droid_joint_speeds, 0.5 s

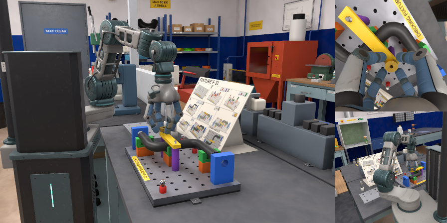R joints 45 96 23 89 0 68 -160, -142 -377 134, 0 0 -100, 94 33 1, 36, tips 0 -28 157, 28 0 157, 0 27 157, -28 0 157. Torso joints 581. Base. Camera -1079 -319 401, 97 -7 -22, -8 -100 -1

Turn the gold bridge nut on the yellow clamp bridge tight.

[0.00, 0.00, 0.00, 0.00, -0.01, 0.00, -0.08, 0.82, 0.000, 0.008, 0.000, -0.010, 0.000, 0.000, 0.000, -0.017, 0.000, 0.020, 0.000, 0.000, 0.000, 0.000, 0.000, 0.000]
